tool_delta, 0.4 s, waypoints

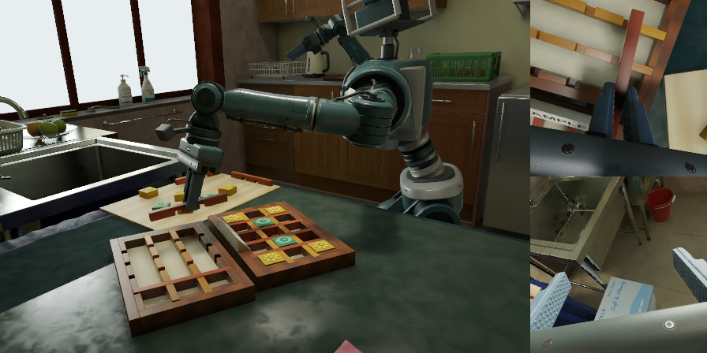R 102 40 1704, -85 51 10, 18 11 98, 110. L -161 290 775, -25 96 -14, -50 0 87, 11. Base. Camera 391, -1 30 95, 100 4 0

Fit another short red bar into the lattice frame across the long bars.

L553406529498500509489 B500500500
